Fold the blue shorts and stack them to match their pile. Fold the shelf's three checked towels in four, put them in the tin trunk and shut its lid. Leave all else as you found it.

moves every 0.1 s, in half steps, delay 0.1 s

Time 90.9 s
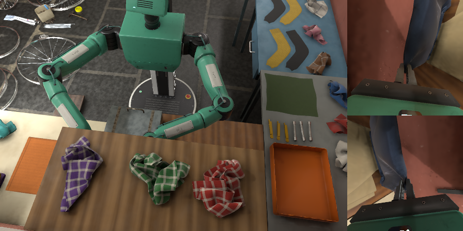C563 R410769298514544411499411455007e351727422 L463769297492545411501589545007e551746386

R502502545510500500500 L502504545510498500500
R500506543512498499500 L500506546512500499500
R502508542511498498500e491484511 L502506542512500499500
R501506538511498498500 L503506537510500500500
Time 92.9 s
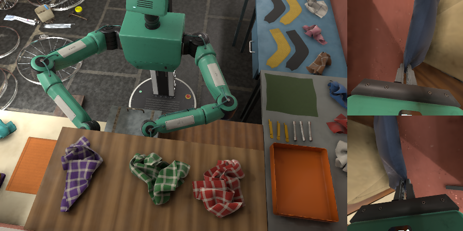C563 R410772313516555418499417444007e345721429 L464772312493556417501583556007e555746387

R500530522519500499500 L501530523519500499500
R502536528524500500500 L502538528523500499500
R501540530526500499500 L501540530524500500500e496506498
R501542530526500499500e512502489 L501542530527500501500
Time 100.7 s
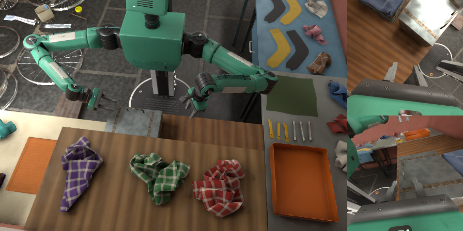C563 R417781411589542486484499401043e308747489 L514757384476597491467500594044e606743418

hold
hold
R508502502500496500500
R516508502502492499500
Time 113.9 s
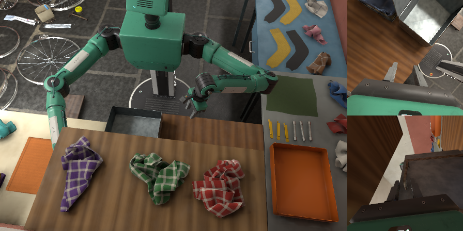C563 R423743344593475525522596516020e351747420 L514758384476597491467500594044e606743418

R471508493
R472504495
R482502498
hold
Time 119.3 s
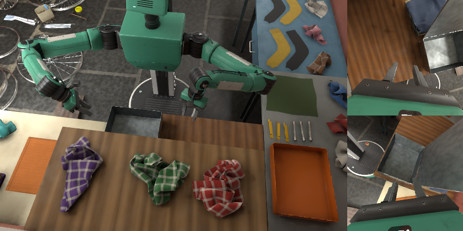C563 R397751386553585490535468412041e317730464 L512747372484594471414501551044e601736413

R506494505469492511500e494494519 L501494497498490501500
R506494505470490513503 L499494498498490501500
R507494507470490513500 L499494498500492500500
R507494507469490511500 L501494497500492500500
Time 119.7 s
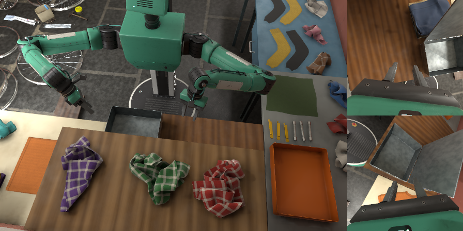C563 R398750387546585474544453424044e315729468 L512746371485594469411501545044e600735412

R507494507469490511500 L501494497498492501500
R506494505469492511500 L501494497498492501500
R508494504469492511500 L501494497498492501500
R509492506470490513500 L499494498500492500500
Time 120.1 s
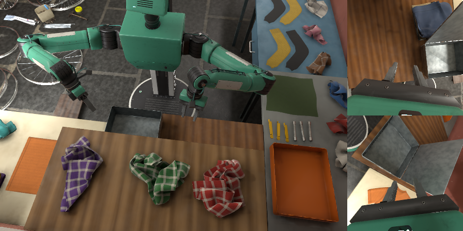C563 R399749388541581458554442439044e314730472 L512745370487594468408501540044e599734411

R511492505473490514500 L501494497500490500500
R517492503477490516500 L501494497498490501500
R529492497487486521500e516476467 L501494497498492501500
R543490492499484527500 L501494497498492501500
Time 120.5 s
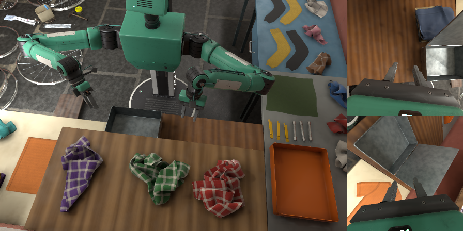C563 R402748388535577446565439455044e313731474 L511744369489593466406501534044e598734411

R550490488506484530500 L502494496500492500500
R550490488506484530500 L501494497500492500500
R548488489505484528500 L499492498498492501500
R546488490505484528500 L499492498498492501500
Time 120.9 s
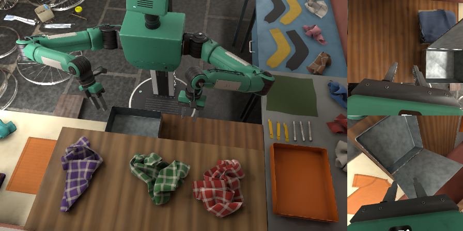C563 R412746385524585453582456463044e321721459 L511743368491593465404501528044e597733410

R548488489504484531500 L500494500498490501500e498488501
R547490487504484531500 L501496497498492501500
R545490488505484528500e565454446 L501494497498492501500e499482506
R545488488505484528500 L499492498500492500500e499482503
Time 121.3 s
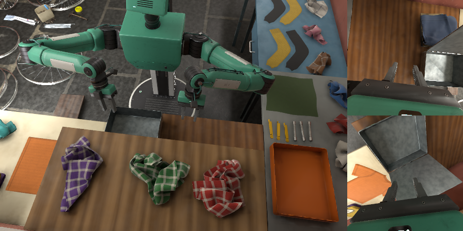C563 R422744382510590458593477472044e333712445 L511742367492593464402500522044e596731410

R540488492504484527500 L500492500500492500500e497490499
R536490492503486522500 L500496500500494500500e496496498
R526492492502490518500 L499496498500494500500
R518494495501494512500
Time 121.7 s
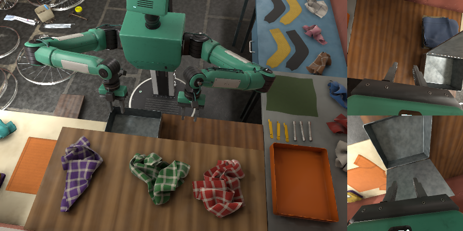C563 R431742379498592462598495482044e346704436 L512742367494593463401500516044e596728410

R507496500
hold
R498498504500500500500
hold
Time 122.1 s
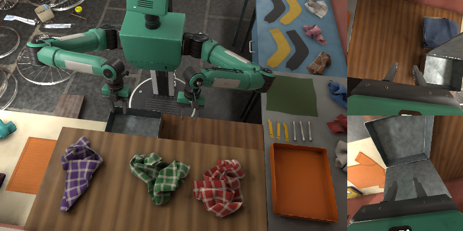C563 R432741379495592462599499484044e350702434 L511741366494593463401500515044e596727410

hold
hold
hold
L497498502
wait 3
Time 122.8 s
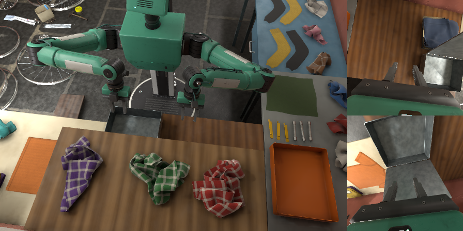C563 R432741379495592462599499484044e350702434 L511741366494593463401500515044e596727410

R498496501 L499496503
R498490501e502492496 L499488503e499492498
R499480503e502482496 L499480503e499482498
R501472504e502472496 L499472503e500474500
R499464503e502466499 L499464503e499466498
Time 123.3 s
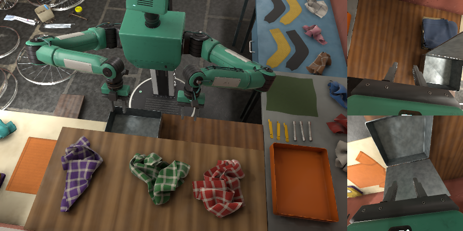C563 R432738378495592462599499484044e350699434 L511739366494593463401500515044e596725410

R499456503e502460499 L499454503e499460498
R499448503e503458498 L498446504e496456498
R499446503e503458498 L498446504e496456498
R498454501e502460499 L498454501e498460497
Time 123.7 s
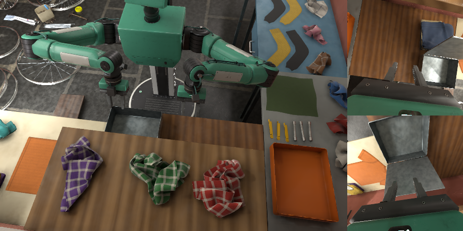C563 R432729379495592462599499484044e351691434 L511728366494593463401500515044e595717410

R498458501e501460497 L498458501e499462498
R499456503e501458497 L498454501e499458498
R498454504e501458497 L499452503e499456498
R498454504e501458497 L499454503e499458498
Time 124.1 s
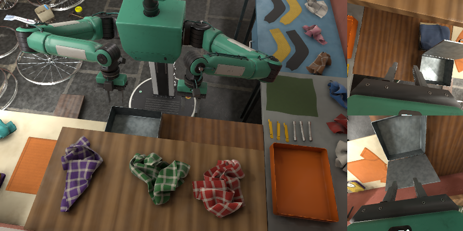C563 R432719378495592462599499484044e351681434 L511719366494593463401500515044e595707410

R499454503e502458496 L499456503e499458498
R499454503e503456498 L499454503e499456498
R499454503e502458499 L499452503e499456498
R499456503e501460497 L498456504e499458498
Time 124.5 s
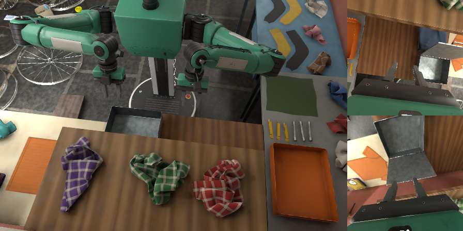C563 R432709378495592462599499484044e351672434 L511709366494593463401500515044e595698410

R498456501e502460496 L498456504e499458498
R498454501e501460497 L498456501e499460498
R499456503e501460497 L498456501e499460498
R499454503e502458499 L499454503e499458498
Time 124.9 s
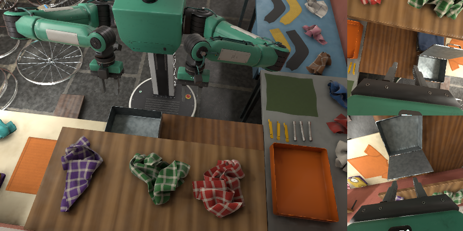C563 R432700378495592462599499484044e351662434 L511700366494593463401500515044e595688410

R498460504e501462497 L499458503e499462498
R498456504e501460497 L499456503e499460498
R499456503e501458497 L498456504e499458498
R499452503e503456498 L498452504e499456498
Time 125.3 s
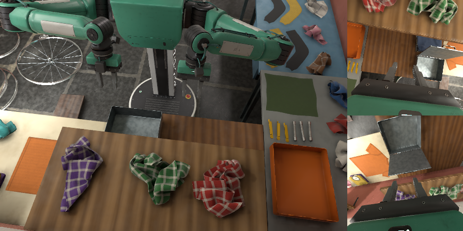C563 R432691378495592462599499484044e350653434 L511691366494593463401500515044e595679410

R499456503e502460496 L499456503e499460498
R498456504e501460497 L499454503e499460498
R498458504e501460497 L499456503e499460498
R499462503e501462497 L498462504e499460498
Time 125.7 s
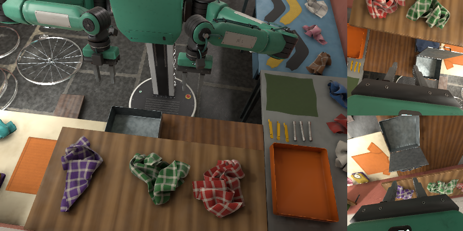C563 R432682378495592462599499484044e351644434 L511681366494593463401500515044e595670410

R499472503e501468494 L498472504e502466499
R499482503e499480496 L499480503e500480500
R498490501
hold
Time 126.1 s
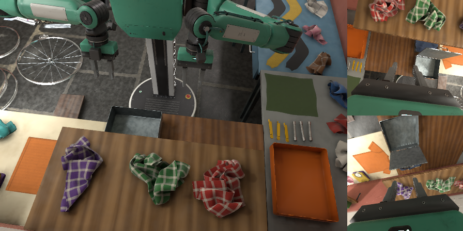C563 R432677379495592462599499484044e350636434 L511677366494593463401500515044e596662410

hold
hold
hold
R493500497502506499500 L498496504
R487504487502514496500
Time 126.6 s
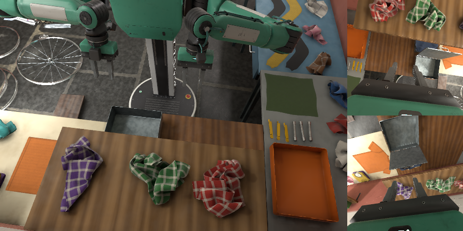C563 R432676378495592462599499484044e350636434 L511676366494593463401500515044e596662410

R480510475504522492500
R475512466505526489500
R472512463505530489500
R471512464505530489497
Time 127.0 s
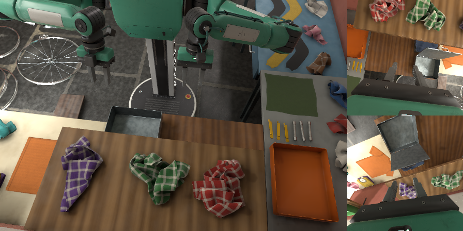C563 R429679373494594466595495470044e350639433 L511676366494593463401500515044e596662410

R472512466505530489500
R474512465505530489500
R474512465505530489500
R474514465505530489500
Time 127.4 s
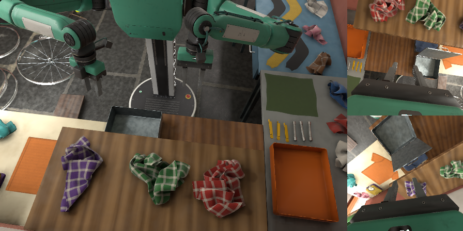C563 R423682365494596471585490449041e349642431 L511676366494593463401500515044e596662410

R474512465505530489500
R474512465505530489500e504508492
R474514465505530489500
R476514465505530489497
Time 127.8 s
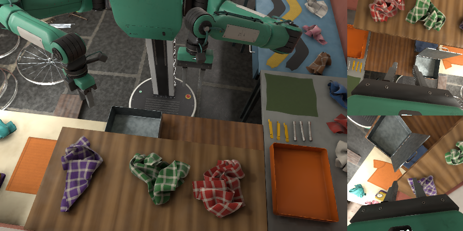C563 R417685356496597477570486430041e350644430 L511676366494593463401500515044e596662410

R479520466506530491500
R482526466508530494500
R484532470509530496500
R487532470509530496500
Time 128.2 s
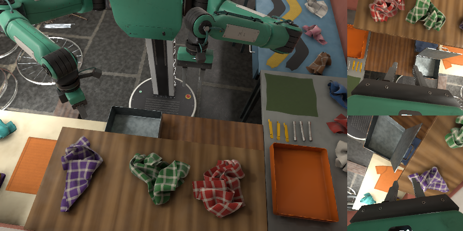C563 R413690349498598482552486416038e352647427 L511676366495593463401500515044e596662410

R487532470509530496500
R487532470509530496497
R484532470509530496500
R485532471509528496500
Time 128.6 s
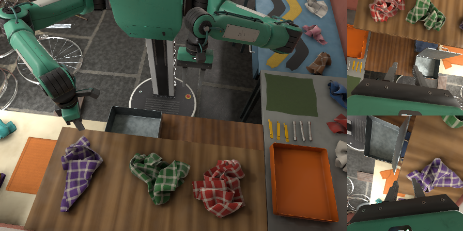C563 R410697341498600491531492405035e357651422 L511676366494593463401500515044e596662410

R488528475508526497500
R490526478508524497500
R493518483506518498500
R495512489504512499500
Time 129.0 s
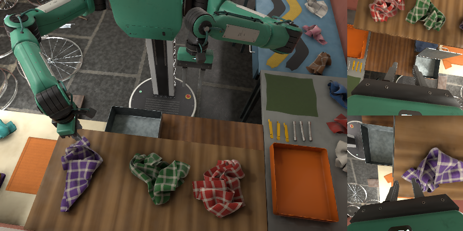C563 R407704335499600498512498401035e362655417 L511676366494593463401500515044e596662410

R496504498
R497500502500502500500
hold
hold
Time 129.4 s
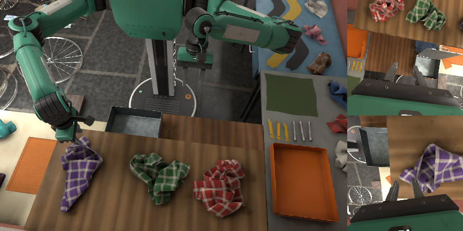C563 R407706333499600500506500400035e364657416 L511676366494593463401500515044e596662410

R499506503
R501516502
R501522502
R501522502
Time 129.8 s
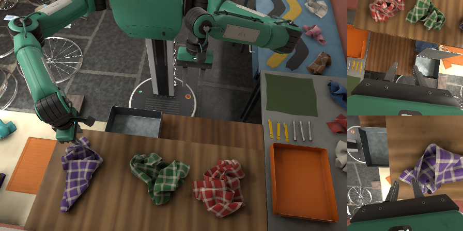C563 R407707333499600500506500400035e364658416 L511676366494593463401500515044e596662410

R499522503
R499518503
R499510503
hold
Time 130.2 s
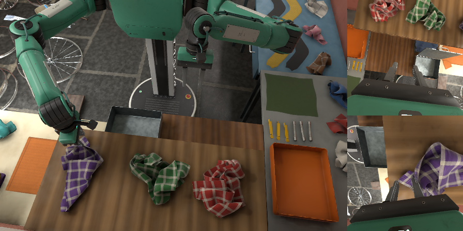C563 R407712333499600500506500400035e363660415 L511676366494593463401500515044e596662410

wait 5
R498498504
hold
hold
hold
hold
R499502503
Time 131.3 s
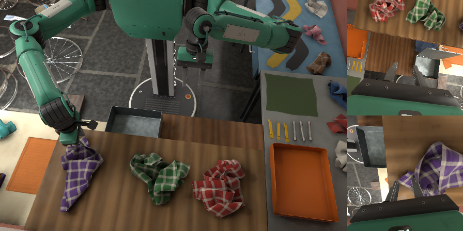C563 R407713333499600500506500400035e363660415 L511676366494593463401500515044e596662410

R499504503
R499506503
R498506504
R498506504
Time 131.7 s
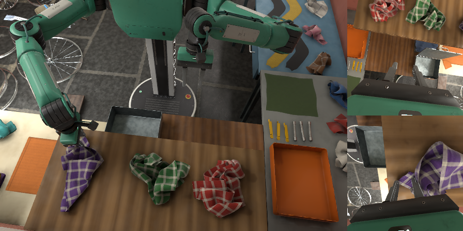C563 R407714333499600500506500400035e363661415 L511676366494593463401500515044e596662410

R499506503500500500497
R499506503500500500509
hold
hold
